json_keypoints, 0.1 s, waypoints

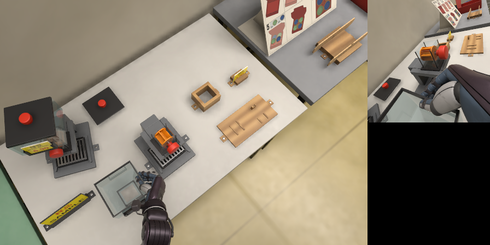R 305 -636 919, 72 -47 -52, -63 -75 -18, 1, tips 12 30 105, 17 43 105, 3 45 105, -11 44 103, -23 41 92. Base. Camera 163 -469 1791, 2 -37 -93, -100 -4 -1
{"arm": {"points": [219.0, -579.3, 981.0, 311.5, -627.9, 921.0, 298.3, -643.6, 917.2], "thumb": [11.6, 30.5, 104.7], "index": [17.4, 43.3, 105.4], "middle": [3.2, 44.6, 104.8], "ring": [-11.2, 43.5, 103.4], "little": [-22.9, 41.2, 92.0]}, "base": [0.0, 0.0, 0.000]}

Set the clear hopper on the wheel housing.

{"arm": {"points": [208.5, -600.5, 1032.9, 300.0, -650.7, 972.9, 287.3, -665.7, 969.3], "thumb": [13.7, 44.9, 99.6], "index": [17.2, 39.5, 104.2], "middle": [3.3, 43.5, 103.9], "ring": [-10.2, 38.7, 101.4], "little": [-22.6, 41.1, 92.2]}, "base": [0.0, -0.2, 0.000]}
